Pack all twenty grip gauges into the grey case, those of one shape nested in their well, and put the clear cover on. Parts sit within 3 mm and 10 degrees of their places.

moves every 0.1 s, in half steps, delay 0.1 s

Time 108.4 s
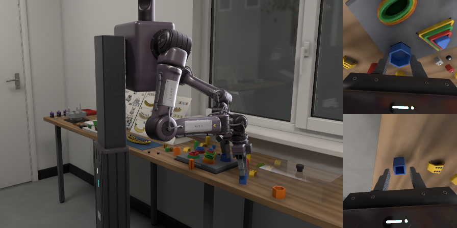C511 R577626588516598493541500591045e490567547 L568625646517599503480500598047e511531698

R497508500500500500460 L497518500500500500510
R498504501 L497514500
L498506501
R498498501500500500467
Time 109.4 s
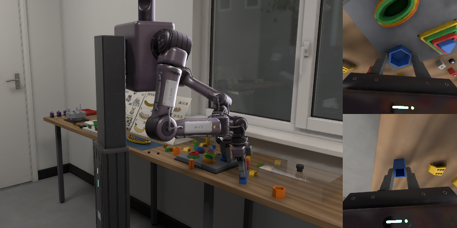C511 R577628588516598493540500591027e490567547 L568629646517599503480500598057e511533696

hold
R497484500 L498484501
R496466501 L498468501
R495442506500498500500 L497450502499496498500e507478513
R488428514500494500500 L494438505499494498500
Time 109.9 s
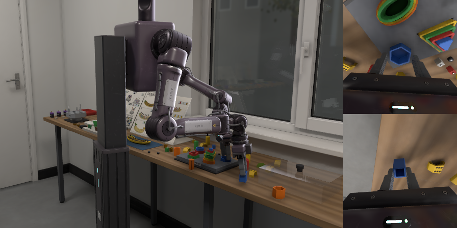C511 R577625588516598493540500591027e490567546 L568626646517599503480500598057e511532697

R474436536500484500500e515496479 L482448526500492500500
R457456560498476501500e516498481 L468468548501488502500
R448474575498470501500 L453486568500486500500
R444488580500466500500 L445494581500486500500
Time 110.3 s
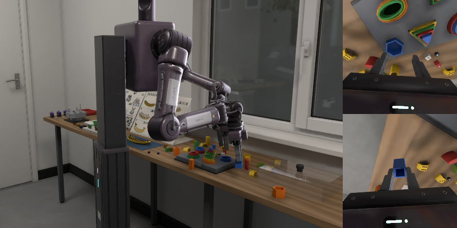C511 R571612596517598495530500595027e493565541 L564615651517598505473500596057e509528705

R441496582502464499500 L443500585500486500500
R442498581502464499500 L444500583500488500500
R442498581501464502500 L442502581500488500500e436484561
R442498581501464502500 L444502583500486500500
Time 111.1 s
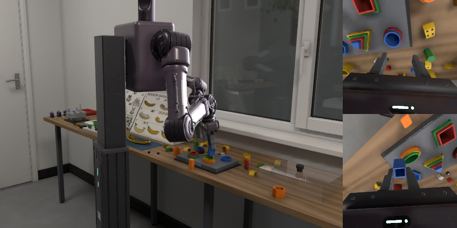C511 R546610632517598503476501597027e507567545 L540615687516598508454500589057e479523731

R441500579501464502500 L451500569500488500500
R443502575500466500500 L460498558500488500500
R452504564503466500500 L471500538501490502500
R461506552503466500500 L484500522501492502500
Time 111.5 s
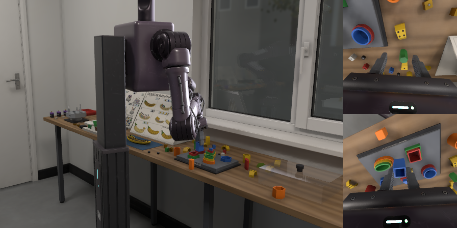C511 R534611649516598507451501587027e511569556 L529616703515598509445501584057e463517737

R477512529501472502500 L493498507500496500500
R490516510500482500500 L497498500
R494510499500492500500
hold
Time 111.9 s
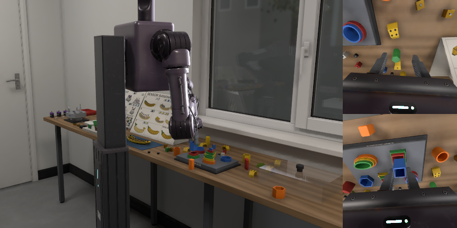C511 R528613657513598511434500575027e510570562 L527616707515598509442501582057e460517738

hold
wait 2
R500500497
R504500495 L500498497
R503500493 L501498494
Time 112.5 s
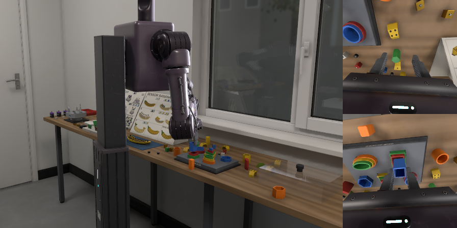C511 R528614657513599511433500575027e510570561 L527616707514598510442501582057e460517738

hold
hold
hold
R500502497503500500500
R503506498
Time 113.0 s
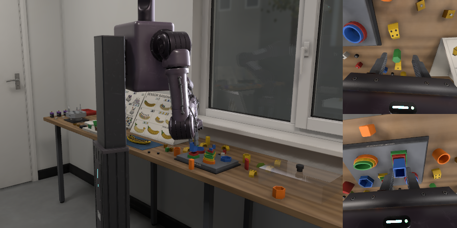C511 R529614657513599511434501575027e510569561 L527616706514598510442501582057e460517738

R502508496
R499506498
R499506498
R499506498
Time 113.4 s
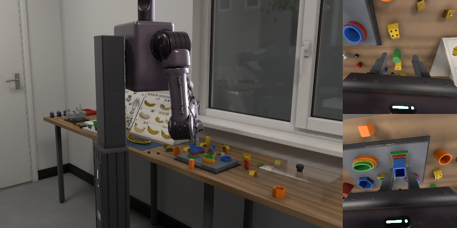C511 R529616656513598512434500575027e510569560 L527616706514598510442501582057e460517738

R499510498
R499516498
R500520497
R499520496
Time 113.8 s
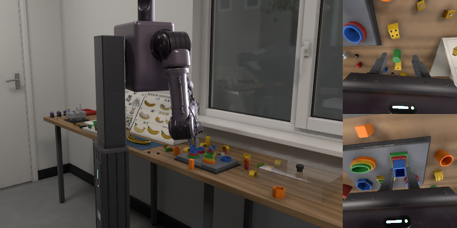C511 R529619657513598512434500575027e510569560 L527616706514598510442501582057e460517738

R498518497
R499518498500500500510
R499512498
R499506498
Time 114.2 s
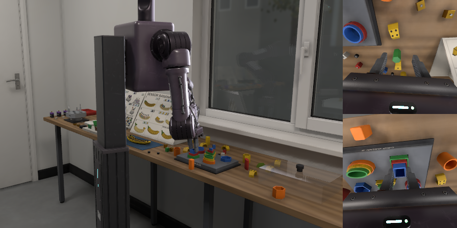C511 R529623656513598512434500575027e511569560 L527616706514598510442501582057e460517738

hold
hold
hold
hold
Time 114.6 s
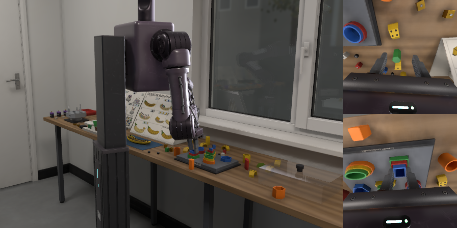C511 R529624657513598512434500575027e511569560 L527616706514598510442501582057e460517738

hold
hold
hold
R498484497 L500500493500506500500
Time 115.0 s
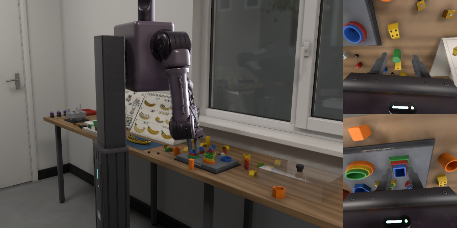C511 R529624657513598512434500575037e511569560 L527616706514598510442501582057e460517738

R501468492 L498500484500512500481
R519464472500504500500 L499498471500520500500
R537468446500510500500 L498498460502528499500
R552478425500516500500 L497500445502532499500
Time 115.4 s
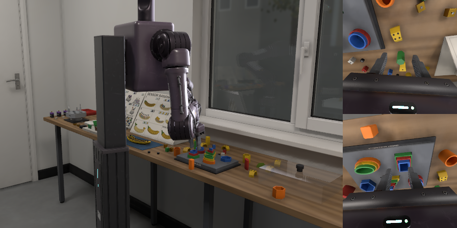C511 R532618653513598512435500576037e509569558 L527616702516598508453501588054e461517738

R561490414500520500521 L498502435500532500500
R564498412500522500500 L498500432500532500500e535508490
R564500412500524500500 L497500431500532500500
R563498413499524498500 L497500431500532500500
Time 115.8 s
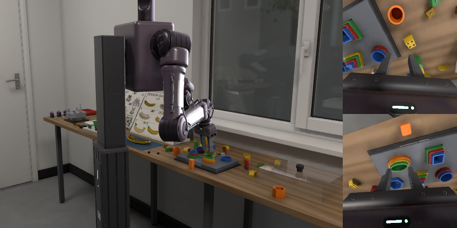C511 R546616634514598510448499585037e502568547 L527616688517598504476500597038e466519736

R563498413499522498500 L497502431500530500500
R564498412499522498500 L497502431500530500500
R564500412500522500500 L497502431500532500500
R564500412500522500500 L497500431500532500500
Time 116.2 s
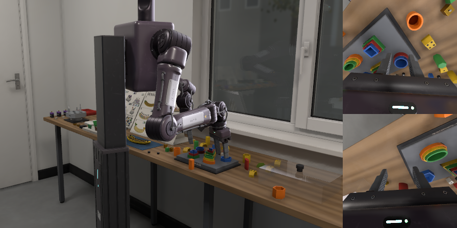C511 R560616615516598507463499593058e491566544 L526617673518598500500500600038e474523733

R563500413499522498500 L495500432500532500500
R563498413499522498500 L495502432500532500500e546514472
R563500413499522498500 L497502431500532500500e549512469
R563500413499522498500 L498500432500530500500
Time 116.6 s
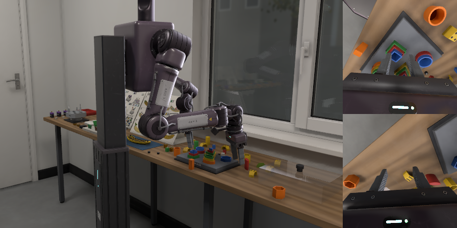C511 R574616595517599504479499598058e483567553 L526617658517598496524500597038e483527728

R564498414500522500500 L496502434500530500500
R564498414500522500500 L495502432500532500500
R564498414499522498500 L496502434500532500500
R563500413499522498500 L496502439500530500500
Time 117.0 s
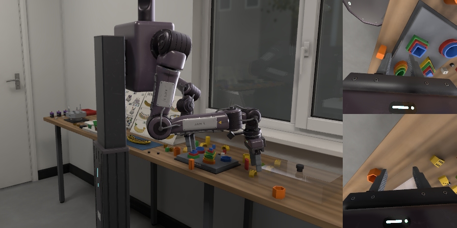C511 R588616576517599501496499600058e488569563 L526618643515598492547500588038e492531720

R561504414499522498500 L494504447500530500500
R553516427499522498500 L496506456500532500500e529500472
R542526442500522500500 L497506468499530498500e524494478
R524526465500518500500 L496504481499524498500e513496488
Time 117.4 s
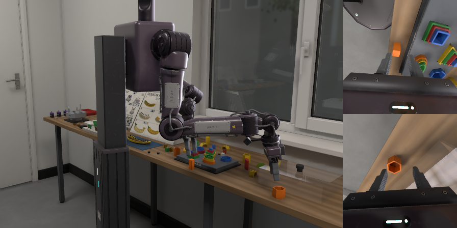C511 R601619558517599498513499599058e500570565 L525619632513599489567500574038e500533712

R508522487499510498500 L496504491500516500500
R499512498499504498500
R497502502499502498500 L497500500
hold
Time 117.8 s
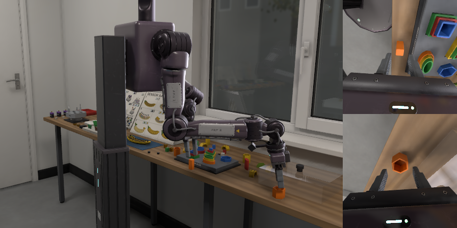C511 R604623555517598497520499598058e504570563 L525620630512599487574500568038e502532710

hold
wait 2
L497500502
R496496505 L495500504
hold
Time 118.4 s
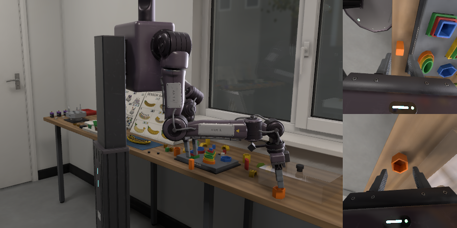C511 R604623555517598497520500598058e503570563 L525620630512599487574500568038e502532710

L497498502
hold
hold
R497502500 L498502501
R497506500500502500500 L498506501
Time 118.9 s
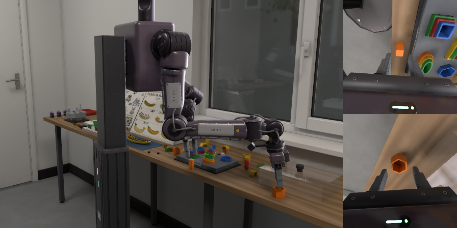C511 R603623556517598497520500598058e503570563 L525620630512599487574500568038e502532710

R497512500 L497512500500502500500
R499516498498502501500 L497516500
R499518498 L498518501
R499516498500502500460 L498518501499500498462
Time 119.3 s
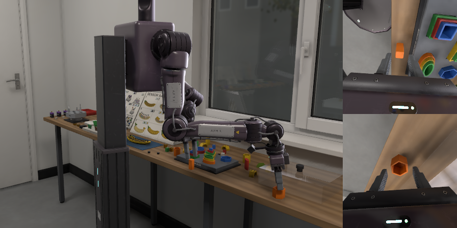C511 R603626555517599496521500598058e504570562 L525623630511599487574500567038e501533710

R497512500502500499460 L498514501
R498508501500500500460 L497508502
hold
R498498501500500500460 L497500500
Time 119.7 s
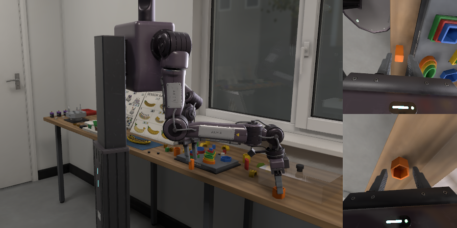C511 R603630555516599496522500598051e504570562 L525626631512598487574500567029e500534710

R497498500500500500460
hold
hold
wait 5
R497496500
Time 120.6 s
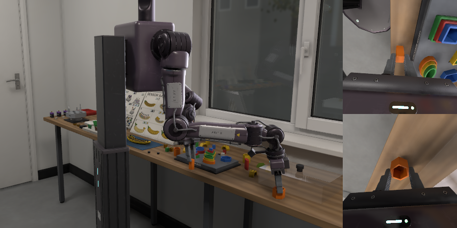C511 R603630555516599496522500598039e504570562 L525626630512598487574500567019e500535710

hold
hold
hold
L498488501
L498474501
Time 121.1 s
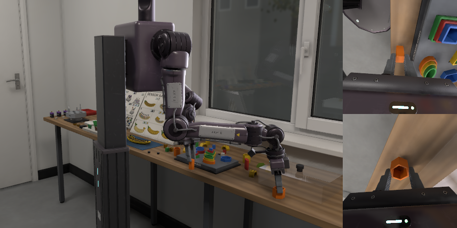C511 R603630555516599496522500598039e504570562 L525626630512598487574500567019e500535710

L498452504
L499434508
L502434530500502500500
L507446554e487454544
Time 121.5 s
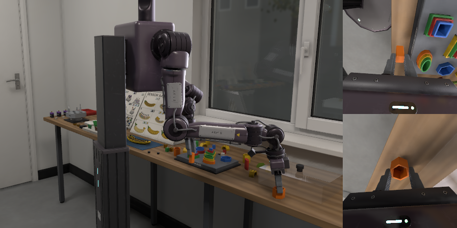C511 R603630555516599496522500598039e504570562 L525619631512598487574500567019e501531712

L509468575500502500500
L511486583
L509496575500502500500
L507502561
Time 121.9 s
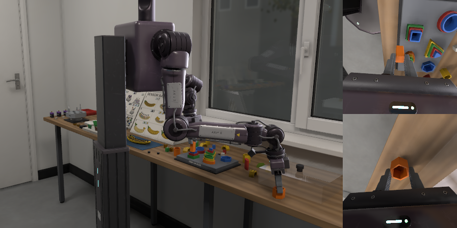C511 R603630555516599496522500598039e504570562 L527609646512598487575500566019e494523723

L505506541
L502506520
L499504508
hold
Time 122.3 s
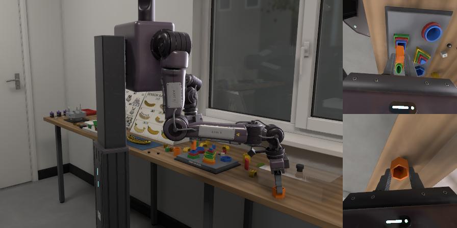C511 R603629555516599496522500598039e504570562 L529610656512598487576500565019e488520728

L498500501
hold
hold
L498502501
L500506503
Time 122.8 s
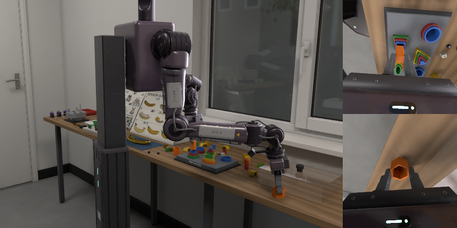C511 R603630555516599496522500598039e504570562 L529610656512598487576500565019e487520729

L498508501
L497508500
L497506500
L498506501
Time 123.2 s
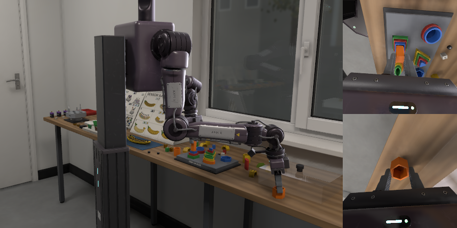C511 R603630555516599496522500598039e504570562 L529612656512598487576500565019e487521728

L498512501
L497520500
L497524500
L497524500
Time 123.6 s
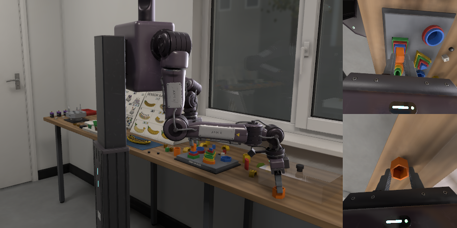C511 R603630555516599496522500598039e504570562 L529616657512598487576500565019e487522728

L498522501
L497522500500500500510
L499516498
hold
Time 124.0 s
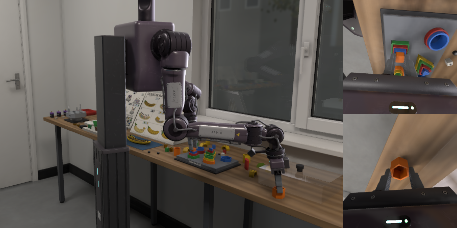C511 R603629555516599496522500598039e504570562 L529621656511598487576500565019e486525727

L497500500
L497500500
hold
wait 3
R497484500 L498488501
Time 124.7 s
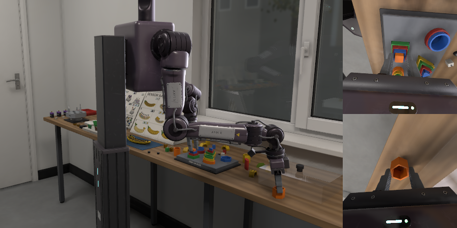C511 R603630555516599496522500598039e504570562 L529621656512598487576500565029e486525727

R498466501 L495476504e504484505
R496442505500498500500 L484470516502496499500
R492424513500494500500 L472474533500490500500
R480426541500492500500 L459484552500482500500
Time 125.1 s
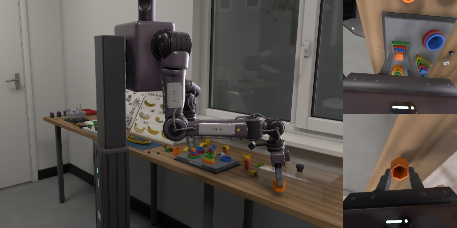C511 R603620556516599496521500598039e504570563 L527617659512598488574499567029e485523728

R470442568500490500500 L445494567500476500523
R463466586500488500500 L440502570500472500500
R462486594500488500500 L443510568500472500500
R462496594502490499500 L454520556500474500500e430482516
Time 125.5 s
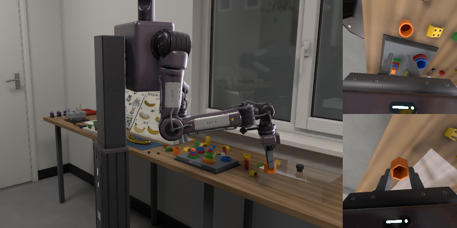C511 R597610571517599497513501599039e499570562 L515616673514598490560500580037e468518736

R462500594503490500500 L466524542500474500500e453488507
R462502594501488502500 L480522524500480500500
R463500596500488500500 L493518510500486500500
R462498594502488499500 L497510502
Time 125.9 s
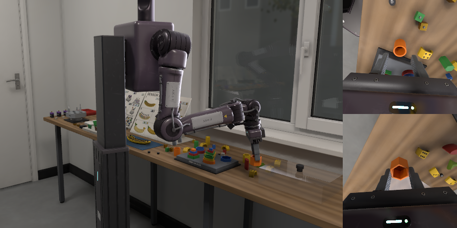C511 R588610593517599498504501600039e497569557 L509621681516598492546500589052e456516739

R462498594503488500500
R462498594501490502500 L499500498
R462500594500490500500
R462500594502488499500
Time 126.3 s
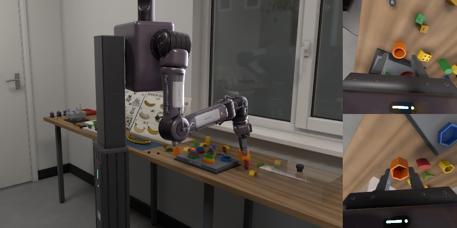C511 R580610614517599500496501600039e502569555 L509622682516598492544500590052e456516738

R462500594503488500500
R462502594501488502500
R462508591500488500500
R469522577502488499500
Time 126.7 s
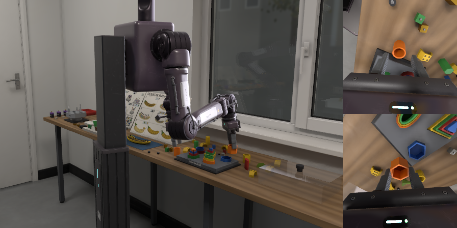C511 R572611635517599501487501599039e510569559 L509622682516598492544500590052e456516738

R477532556503490500500
R485532531501492502500
R493524510500494500500
R499512498
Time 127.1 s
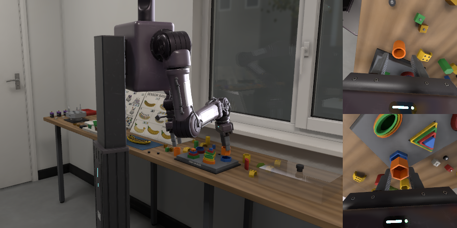C511 R567617646517599502480501598039e514569565 L509622682516598492544500590052e456516738

hold
hold
R499498498
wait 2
R500500497 L499498496
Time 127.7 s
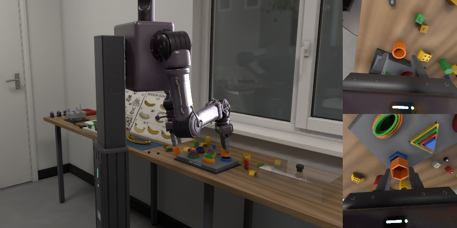C511 R567618646517599503480501598039e514569565 L509622682516598492544500590052e456516738

R502500496 L501498494
hold
R499498496
hold
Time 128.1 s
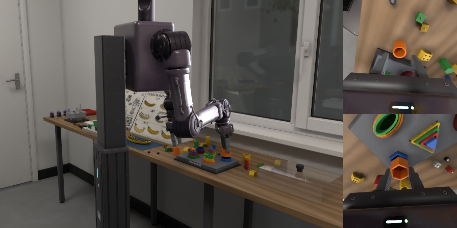C511 R568618646517599503479501598039e514569565 L509622681516598492544500590052e456516738

hold
R500504497503500500500 L498502497
R501508494 L498506497
R501508494 L498512497
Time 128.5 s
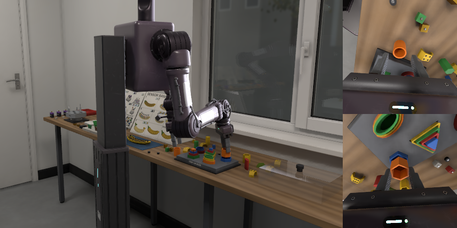C511 R568619646517599504479500598039e513569565 L509622681516598492544500590052e456517738

R499506496 L499516498
R499506498 L497518500
R499506498 L497516500500498500460
R499512498 L499512498500498500460
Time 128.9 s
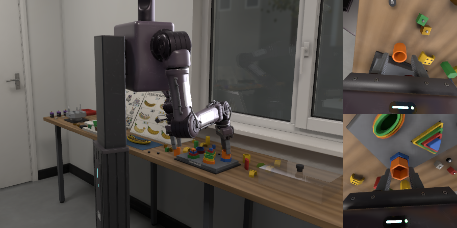C511 R568621645517599504479500598039e513569565 L509626681516598492544500590052e457518738

R499520498 L499508498500500500460
R498522497
R500520497500500500510
R499514496 L500498497502500499464
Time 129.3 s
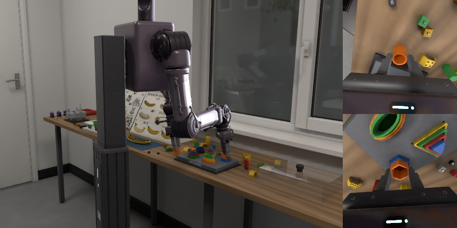C511 R568625645517599504479500598039e513569565 L509628681515598492544500590034e457519737

R499506498
hold
hold
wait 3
R499484498 L499486498
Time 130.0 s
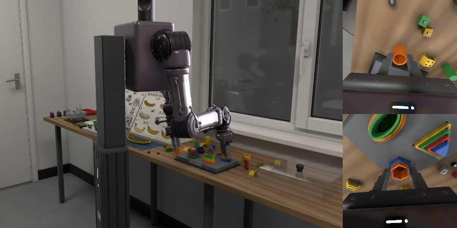C511 R568627645517599504479500598049e513569565 L509628681516598493544500590033e457519737

R504470499 L499472498
R526468506500506500500 L503452498500496500500
R553474516500516500500 L512438496500494500500
R576484524500526500500 L540446491500490500500e534486503
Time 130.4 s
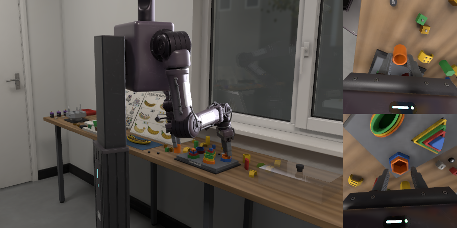C511 R570622646517599503481500598049e514569567 L509622681516598493543500590033e455517738

R588494526500532500500 L568464488501486502500
R582500525502534499500 L588480486501486502500
R567502518502534499500 L592490483500486500500
R544504510502526499500 L579496483500486500500
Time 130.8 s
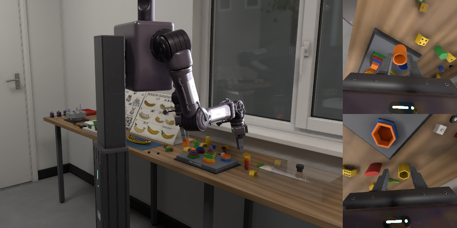C511 R588621652517599499504500600049e524565580 L523613679516598494534500594033e467517737

R522504504502516499500 L561500486500486500500
R507502500499508498500 L540502491502488499500
L524506495
L510504497499498498500
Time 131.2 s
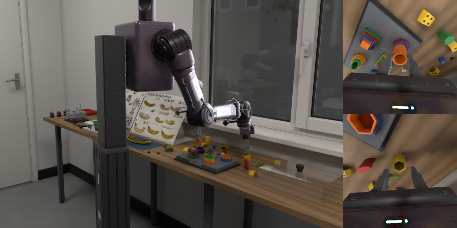C511 R595622654517599497518500598049e528562585 L537613677517599496525500597033e479520732

L503500498
hold
hold
R498502497 L497502500503500500500
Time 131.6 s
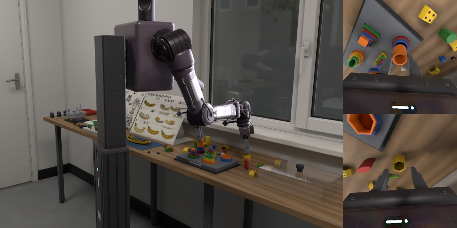C511 R595622654517598497518500598049e529562585 L539614677517598496524500597033e480520732

R498508497 L497506502
R499514496501502502500 L498508501
R499516496 L497506500
R498518497502502499500 L499504498
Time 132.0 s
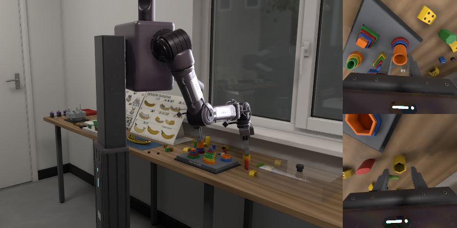C511 R595624654517599497519500598049e528562585 L538616677517599497524499597033e480521732

R496516498502502499460 L499506498
R498514497500500500460 L498512497e508500497
R499508498500500500460 L499516498
R500502500500500500460 L499518498
